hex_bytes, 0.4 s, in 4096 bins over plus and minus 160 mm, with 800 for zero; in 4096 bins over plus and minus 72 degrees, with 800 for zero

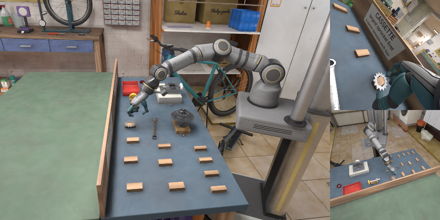R -94 522 875, 1 100 0, -87 1 -49, 26, tips 14 13 91, 14 66 92, 6 36 63. Base. Camera 1377, 3 48 87, 100 -6 0

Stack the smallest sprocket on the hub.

7DF8368927FD807818ADB800800800800800800800800800800800800
